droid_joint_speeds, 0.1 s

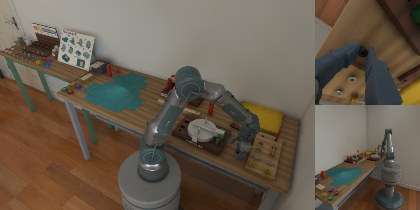R joints 50 17 117 14 45 -1, 360 -331 38, 15 9 -99, 84 51 17, 18. Torso joints 62. Base. Camera -508 -497 987, 60 50 -62, 63 -78 -2

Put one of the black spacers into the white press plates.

[-0.31, -0.35, 0.07, -0.07, 0.23, 0.06, 1.00, 0.000, 0.000, 0.000, 0.00]
